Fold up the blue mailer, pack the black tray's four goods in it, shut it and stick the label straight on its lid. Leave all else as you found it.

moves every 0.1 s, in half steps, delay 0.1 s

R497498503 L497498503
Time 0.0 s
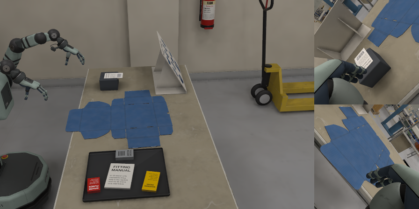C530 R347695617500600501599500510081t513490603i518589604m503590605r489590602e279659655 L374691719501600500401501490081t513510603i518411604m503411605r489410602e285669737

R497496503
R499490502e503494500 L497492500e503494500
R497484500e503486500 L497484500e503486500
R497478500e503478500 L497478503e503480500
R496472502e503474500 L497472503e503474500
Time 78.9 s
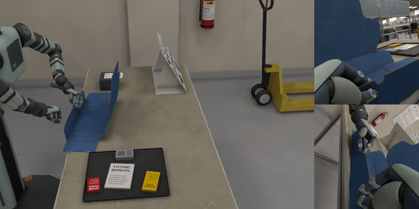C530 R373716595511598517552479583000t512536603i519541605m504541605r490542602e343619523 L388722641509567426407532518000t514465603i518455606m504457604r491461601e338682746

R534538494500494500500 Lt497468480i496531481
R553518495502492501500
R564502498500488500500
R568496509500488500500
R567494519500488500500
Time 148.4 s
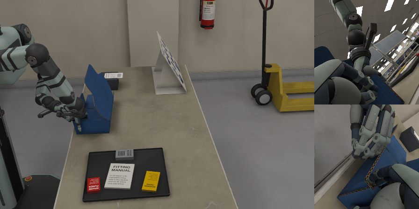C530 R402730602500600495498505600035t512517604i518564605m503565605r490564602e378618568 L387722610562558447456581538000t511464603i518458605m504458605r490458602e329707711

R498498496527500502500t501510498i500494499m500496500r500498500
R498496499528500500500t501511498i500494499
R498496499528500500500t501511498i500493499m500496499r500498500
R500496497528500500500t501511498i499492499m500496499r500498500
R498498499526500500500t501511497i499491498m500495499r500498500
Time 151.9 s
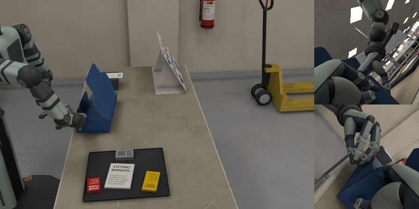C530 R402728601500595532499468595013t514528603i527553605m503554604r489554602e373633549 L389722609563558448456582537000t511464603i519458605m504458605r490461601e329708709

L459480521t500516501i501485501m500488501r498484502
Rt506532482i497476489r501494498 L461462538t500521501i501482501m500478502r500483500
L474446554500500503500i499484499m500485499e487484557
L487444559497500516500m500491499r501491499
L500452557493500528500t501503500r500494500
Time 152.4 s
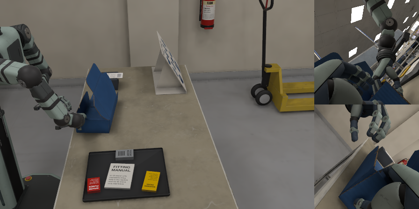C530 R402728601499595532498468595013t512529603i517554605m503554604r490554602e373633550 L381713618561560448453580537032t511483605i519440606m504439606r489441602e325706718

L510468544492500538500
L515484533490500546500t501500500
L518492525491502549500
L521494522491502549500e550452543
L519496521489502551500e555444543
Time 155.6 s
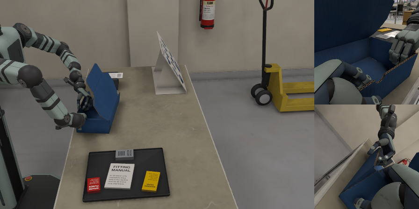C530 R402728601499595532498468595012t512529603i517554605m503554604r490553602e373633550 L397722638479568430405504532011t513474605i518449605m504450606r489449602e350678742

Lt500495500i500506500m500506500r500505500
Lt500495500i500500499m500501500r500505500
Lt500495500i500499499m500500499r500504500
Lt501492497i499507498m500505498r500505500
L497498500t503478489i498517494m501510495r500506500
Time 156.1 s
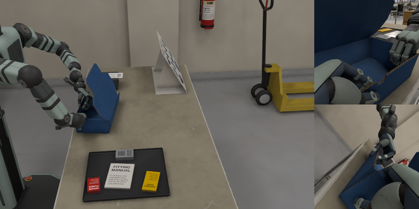C530 R402728601499595532498468595012t513529603i517554605m503554604r490553602e373633550 L397722638479568430405504532002t513468605i518452605m503454606r489456602e350677742

Lt505466478i498524488m501515492r501507497
Lt506463475i500524487m501514492r502508496
R497500500498506499500t503517494i500488496m501495498r500498499 Li501523487
R497500503493512499500t500501500i500500501m500499500r500500501 Lt505463475r502506497
R498500506484512500500t500499500i500501500m500501500r500501500
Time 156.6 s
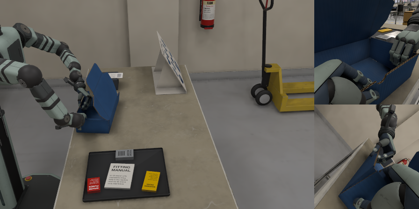C530 R402728601500595532499468595013t513529603i517554605m503554604r490553602e373633549 L397721638480568430405504532000t514466604i517456605m503457605r489460602e350678742

R498500506477506499500
R501502506473502501500t500501499i500500499m500500499r500500499 L499498502499500504500
R505502504472500503500i500501500m500501500r500501500 L502500501501500508500
R507502504473500501500t500497500i500505500m500505500r500505500 L504500501501500511500
R509502505472500500500t500490500i500509500m500509500r500508500 L506502499500502513500
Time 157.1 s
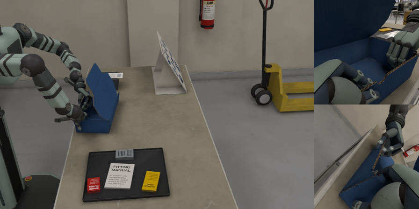C530 R402729602500599512504488599019t513525603i518557605m503556604r490556602e376623558 L397722638478568430405502531000t514466604i517456605m503457605r490460602e350677741

R507502504474500500500t500489500i500510500m500509500r500509500 L503502500500502513500
R507500504479500501500t500493501i500508500m500507501r500504500 L503500500501500511500
R504500501484500500500t500498501i500503500 L502500501501500508500
Ri500498500r500498500 L500498500t503463475i498522488r501505497
R498500499i500496500m500499500
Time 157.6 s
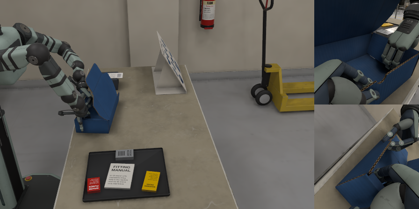C530 R405729603500600490504510599041t512515604i518568605m503568605r490565602e378617569 L399722638472565429405493531000t514466604i517456605m503458605r490460602e353676740

Rm500497500
Ri500497500m500496500
Ri500497500m500496500
Ri500497500r499499500
Rm500497499
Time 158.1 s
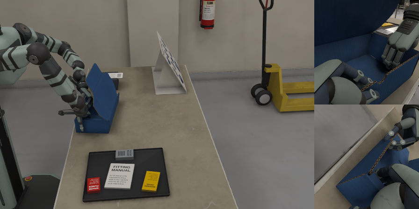C530 R405730603500599490504510599037t513516605i518565605m503565606r490563602e378617569 L399722638472565430405493531000t514466604i518456605m503458605r490460602e353676740

Ri500498500
R498500496m500497499
Rr501500500
hold
Lt502463475
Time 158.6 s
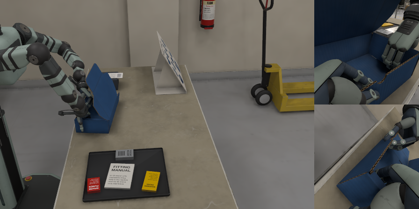C530 R405730603500599490504510599035t513516605i518564605m503563605r489563602e378617569 L399722638472565430405493531000t514466604i518456605m503458605r490460602e353676740

hold
Rt500502500m500499500r500499500
Rt500505500i499500500m500500501r500495500 L496502499501500498500
Rt500505500i499500500 L494502501502500494500
R497498497503500500500t500505500i501500500r500498500 L494500501501502496500
R497498497506500499500t500505500i501500500m500500499r500501500
R498498496508500499500t500505500
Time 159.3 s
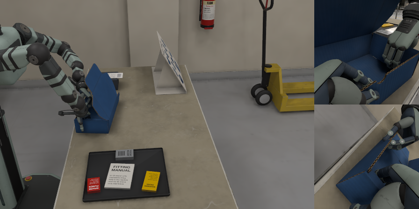C530 R405730603500600491504509599031t513521605i517564605m503563606r490560602e378618569 L398722638474566430405495531000t514466604i518456605m503458605r490460602e352676740

R498498496511500499500t500504500 L498500499500500500500
R498498496517500498500t500504500
R498496496521500499500t500504500
R498496493526500500500t500504500
R497496495528500500500t500507498i499496500m500498500r500498500
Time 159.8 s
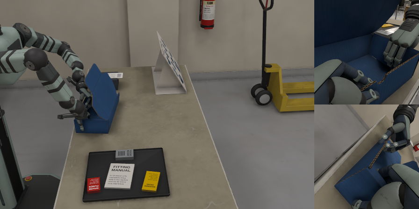C530 R405729602500600504504496600025t513526605i518564605m503564605r490562602e377621562 L398723638474566430405496531000t514466604i518456605m503458605r490460602e352677740

R498496496527500499500t502522490i499486497m500493498r500496499 Lt501463475m502511494
R498496496527500499500t505534481i499478494m501489497r500493498
R498496499524500499500t506535478i500478493m501489497r500494498
R497494503521500499500t506531480i500483494m500492498r500495499
R499492504514500499500t505532480m500495499 L496502499
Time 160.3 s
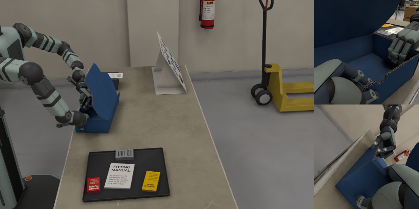C530 R405730600501596527504473596006t513535602i517553603m504554602r490556601e374632551 L399722638474566430405496531000t513466604i518456605m501458605r490460602e352676741

Rt505533478i499487495m500497499r500497500
Lt501463475i498521488m503511493
Rr500498500
hold
R497492503 Lm501511494
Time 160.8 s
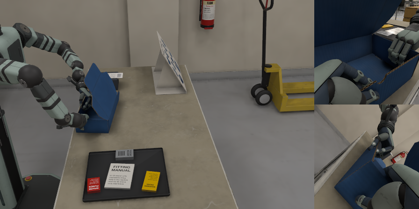C530 R405729601501596529505471595005t512535603i518551603m504552603r490553601e374633550 L399722638474566430405496531000t513467604i518456605m503458605r490461602e352676741

R497494503i499488496r500497500
R496502505501498498500 Lm500510495r500504498
R498510506496498499500r500499500
R498518506492498501500t506532479m500497498r500502500 Lm498509495
R498524506489500501500
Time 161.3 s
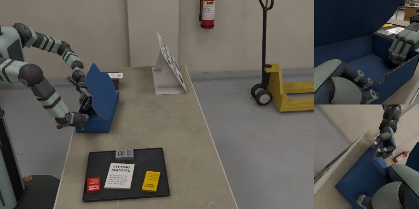C530 R405730601501596526504474596004t513535602i517552603m504552602r490552601e374632551 L399722639474567430405496531000t514467604i518457605m507457606r489461602e352676741

R498528506492500501500i500485494m500496499r500499500
Rr500496499 Lm499511494r502505498
R496526505
Rr500498500
Lm503512493r501506497
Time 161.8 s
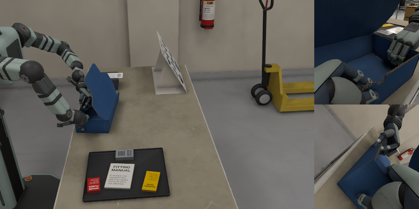C530 R405731600502598521503479598003t513537601i517552604m504553603r489553601e375631554 L398722639474567430405496531000t513466604i517456605m502458605r489460602e352676740

hold
Rt504524487i500489496m500497499r501500500
Rt501509497i500496499m500499500r500500499 Lt501463475m501511494
Rt500499500i500501500m500501500r500501500
hold
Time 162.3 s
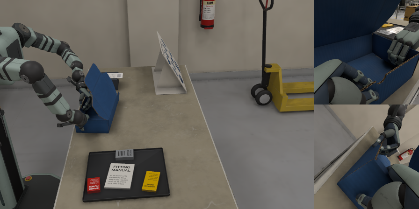C530 R405731601502598521503479598004t513536602i517553604m504553603r490554602e376631554 L398722639474567430405496531000t513466604i517456605m503458605r489461602e352676740

hold
Lm503512493
hold
Rt499495502i501505502m500501503r500501500
Rt500498501i501503501m500503502r500499500 Lm501511494
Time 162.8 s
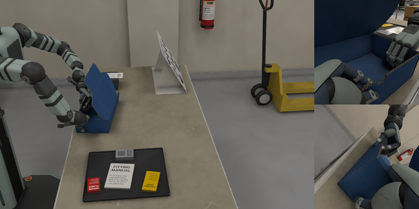C530 R405732601502598522503478598010t513532603i517554604m504554603r490554602e376632554 L398723639474567430405496531000t513466604i517456605m503458605r489461602e352676740

Rt500505499i500498500m500501501
Rt501511496i500494498m500499499r500499500
Rt501507498i500496499m500499500
Rt501505499i500499500
Rt501503499i500501500
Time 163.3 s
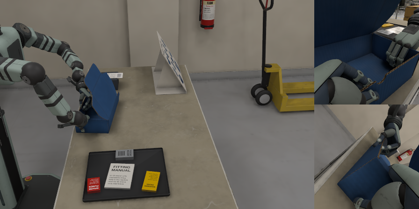C530 R405732601502598522503478597012t513530603i518554604m504556604r489554602e376632554 L399723639474567430405496531000t513467604i517456605m504457606r489461602e352676740

Rt501502500i500501501m500501500
Rt501505499i500499500m500500499
R494514498490502502500t502517493i500491497m500496498r500498499
R493512496483504504500t504530484i499483494m500492497r500496499
R493510496483502504500t506535477i499480491m500490496r501495498
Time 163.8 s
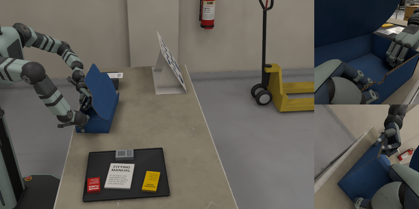C530 R405732601502598520503480598011t513531604i518554604m504555604r489554602e376631555 L399723639474567430405496531000t513467604i517456605m504457606r489461602e352676741

R494510498486502501500t506532479i499483493m500493498r501496499
R493510499489502501500t506532479i500482492m500492497
R494510501492500501500i501481492r500496499
Ri502480492m501491497
R496510499t507532478i503480491m501490496
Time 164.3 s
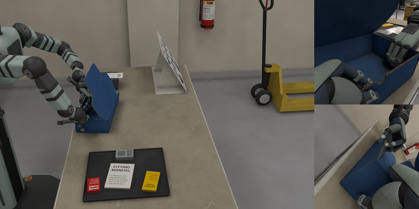C530 R405732601501599512505488599004t512536602i514551604m503552603r490552601e377627558 L399723639474567430405496531000t513467604i517456605m504457606r489461602e352676741

hold
hold
Rt505530481i497481492m500491497
R493516499t504524487i498485494m500493498r500497499
R493522499t503518492i499489497m500495499r500498500
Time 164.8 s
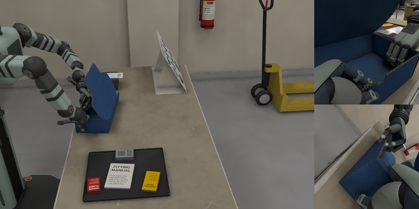C530 R405732601501599512504488599004t513536602i517551604m504552604r490552601e377627558 L399723639474567430405496531000t513467604i517456605m505457606r489461602e352676741

R493528499t501514494i500492497m500497499r500499500
R493530499t501512495i500494498m500498499
R493534499492502504500t501510496i500495498 Li498520489m500511494r502507496
Rt501509497i500496499m500499500
Rt501508497
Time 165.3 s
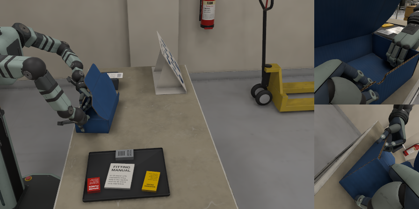C530 R405732601502599513505487599005t513534603i518552604m504552604r490552602e377628557 L398723639475567430405496531000t512466604i518456605m502458606r489461602e352676740

R493536499t500507498i500497499
Rm500499500
Rt500506498
hold
R491534498i499497500
hold
Rt500506498
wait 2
Lt500463475m503511493
R493536496t500505498i500498499
hold
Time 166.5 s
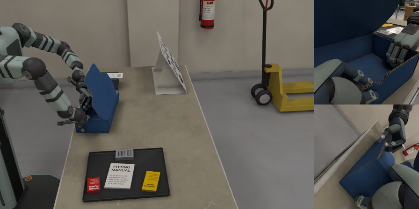C530 R405732601502599514505486599006t513534603i517552605m504552605r490552602e377629557 L398722639474567430405496531000t512467604i518456605m503458605r488461602e352676740

hold
R492538494 Lm501511494
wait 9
L495498496498502499500
L494498495499502494500
L493500496498502493500e489510501
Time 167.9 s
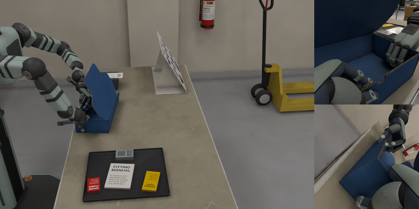C530 R405732601502599513504486599006t513534603i517552605m504552605r490552602e377629557 L398722639475567430405497531000t512466604i518456605m503458605r488461602e352677740

R492536494 L493500496498502493500
hold
hold
hold
Lr503508496
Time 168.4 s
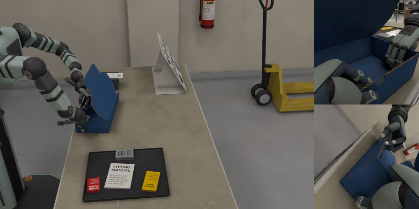C530 R405733601502599513504487599006t513533603i517552605m504552605r490552602e377629558 L398722639478568430405502531000t512466604i518456605m503458605r488461602e350678741

hold
hold
hold
hold
R492528494t501513495i500493498m500497499 Lt499465478i498519490m501510495
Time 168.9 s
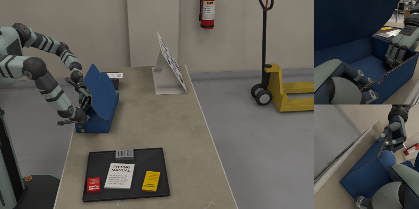C530 R405733601502599512504487599006t513533603i517552605m504552605r490552602e377629558 L398722639478568430405502531000t512466604i518456605m503458605r488461602e350678741

R494522492t503524488i500487495m500494497r500497499 Lt499466479m501509495
R494518492t504529484i500483493m500492496r500496499 Lt498467480i498518491
R492516494 Lm499509495r503507496
R489514494 L490498497t498468481i498517492
R484514494 L484500497500500500500i498516492
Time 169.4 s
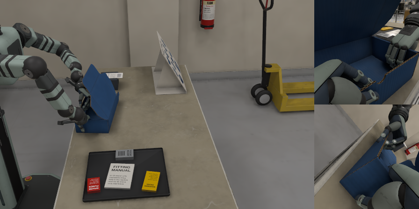C530 R405733601501599511505489599004t513535603i520551605m503552604r489552602e377627558 L398723639478568430405502531000t512467604i518456605m506457606r489462602e350678741

R475514495496498502500r501495498 L476500498
R468514497 L469498500500500500500
R466514498497498503500 L467498502500498500500
R467514496 L473498501
R474514497495498503500 L479500501
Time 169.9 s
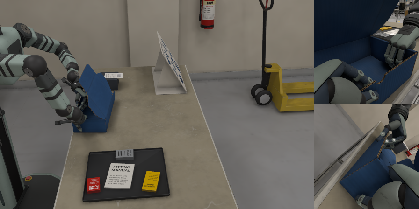C530 R401733601501599511503489599004t513535603i520551605m503552604r490552602e377626558 L393722639479568429404502530000t513467604i519455605m505457606r490461602e347678743

R480514496 L484500500
L490500500499500502500
hold
L496498499
hold
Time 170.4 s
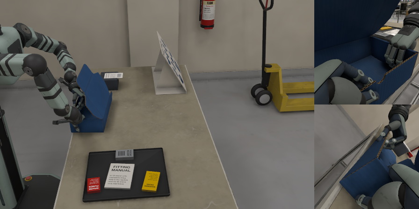C530 R399733602501599511502489599004t513535603i520551605m503552604r490552602e377625559 L390723639480567429404502529000t513467604i519455605m505457606r490461602e346678744

Rt505528484 B500499500
B501492502
B504479505
B506465508
Ri497482492 B508454511
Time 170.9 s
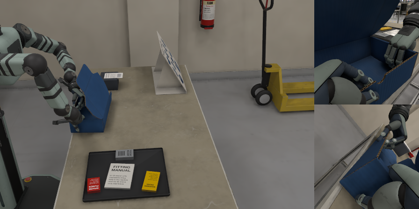C530 R399733601501599510501490599004t513536603i520552605m503552604r490553602e378625555 L390723639480567429404502528000t513467604i519456605m505458606r490462602e345678741

Lt498469482i498515493m499508496r501506496 B509448512
B509447512
Lt499469482i498517492 B508453511
L498500509500500500500i501519490r503507496 B507462509
Ri496484493r500496499 B504476506
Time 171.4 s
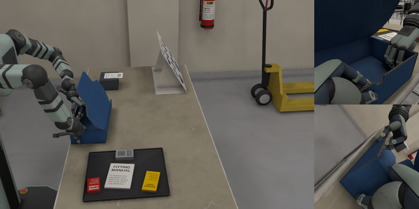C530 R405733576500599511497489599004t513536603i521551605m503552604r490553602e386625532 L395722612483568428403502524000t511466604i516455605m502458606r488462601e345678716

Li499517492 B502490503
R495514496496502502500 Li499516492r501505497
R497514495
hold
hold
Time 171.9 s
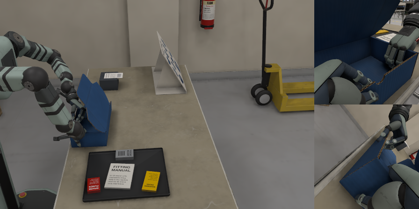C530 R407733571500599511496489599004t513536603i520552605m503552604r490553602e388625527 L396722608484567428403502523000t511467604i517456605m502458605r489462601e346678710

R498500499500500500500 L498500499
hold
hold
hold
hold
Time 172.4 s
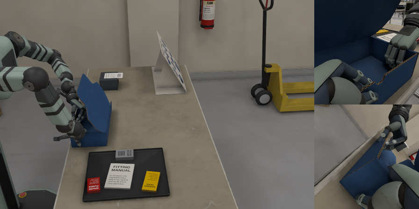C530 R407732571500599511495489599004t513536603i520552605m503552604r490553602e388625526 L396722608484568428403502523000t511467604i517456605m502458605r488462601e346678710

R497498500500500500500
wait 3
Rt502521489i497487495m501494498 Lt499475488i499513494m502506497r502504498
Rt501508497i499496499m500498499r500499500 L498500499t499491497i500504498m501502499r501501500
Rt500499500i501500500m499500500r500501500 Lt500501500i501500500m499500500r500499500
Ri501501500m500501500 Li502499500m499499500
Rr500501500 Li501499500
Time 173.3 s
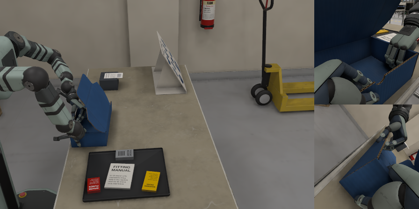C530 R407732571500599511495489599007t513534604i520553605m503553605r489554602e388625526 L396722608484567428403502523000t512469604i517455605m501457606r489461602e346678710

Rt500500499i500501500m500501500r500501500 Lt500500499i500499500m500499500r500499500
Rt500498500i500503500m500503500r500503500 Lt500502500i500497500m500497500r499496500
Rt500490500i499507500m500507500r500506500 Lt500506500i500493500m500491499r500492500
Rt500484501i498509500m500510500r500509500 Lt500510500i501490500m501488499r499486501
Rt500487501m500507500r500506500 Lt501511500i501489500m501487500r501488500
